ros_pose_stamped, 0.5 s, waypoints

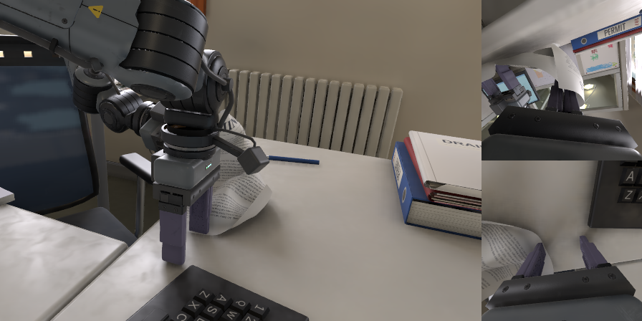R 474 -141 14, 0 -2 -100, -11 -99 2, 68. L 451 49 87, 96 -27 -9, 28 83 49, 6. Base. Camera 608 -538 291, -16 92 -36, 98 20 7
right_pose: {position: {x: 0.4740, y: -0.1411, z: 0.0139}, orientation: {x: 0.998, y: -0.055, z: 0.001, w: 0.011}}
right_gripper: {position: 0.0679}
left_pose: {position: {x: 0.4511, y: 0.0488, z: 0.0865}, orientation: {x: 0.284, y: 0.682, z: 0.078, w: 0.669}}
left_gripper: {position: 0.0061}
base: {forward: 0.0000, left: 0.0000, turn_left: 0.000}

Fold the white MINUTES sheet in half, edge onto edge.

right_pose: {position: {x: 0.4723, y: -0.1426, z: 0.0109}, orientation: {x: 0.998, y: -0.056, z: 0.000, w: 0.014}}
right_gripper: {position: 0.0677}
left_pose: {position: {x: 0.4516, y: 0.0534, z: 0.0870}, orientation: {x: 0.250, y: 0.686, z: 0.061, w: 0.680}}
left_gripper: {position: 0.0000}
base: {forward: -0.0003, left: 0.0003, turn_left: 0.000}
